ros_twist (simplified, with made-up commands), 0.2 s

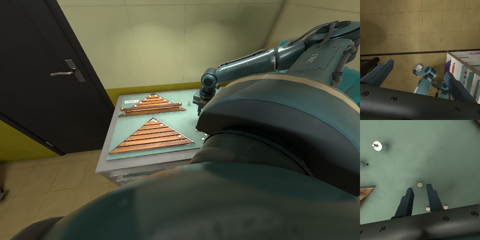R 262 -479 52, 0 -1 -100, -98 -17 0, 29. L 302 435 238, 1 0 -100, 52 -85 0, 110. Base. Head -51 48. Camera 79 -61 503, 42 -52 -75, -78 -63 0

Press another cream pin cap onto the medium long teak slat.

right_twist: {linear: {x: -0.002, y: -0.001, z: -0.064}, angular: {x: 0.00, y: 0.00, z: 0.00}}
right_gripper: {position: 0.029}
left_twist: {linear: {x: 0.000, y: 0.000, z: 0.000}, angular: {x: 0.00, y: 0.00, z: 0.00}}
left_gripper: {position: 0.110}
cmd_vel: {linear: {x: 0.000, y: 0.000}, angular: {z: 0.00}}
head: {pan: 0.00, tilt: 0.00}
